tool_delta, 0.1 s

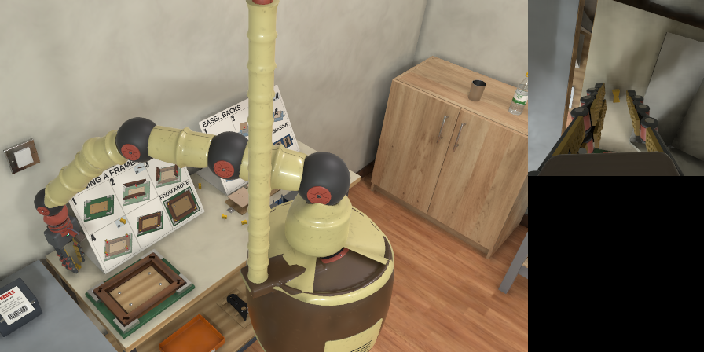R -576 1267 1081, 4 100 5, 47 -7 88, 31. Base. Camera 1299, 2 64 77, 100 -3 0

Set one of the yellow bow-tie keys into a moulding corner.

R500500506500501499500 B500500500
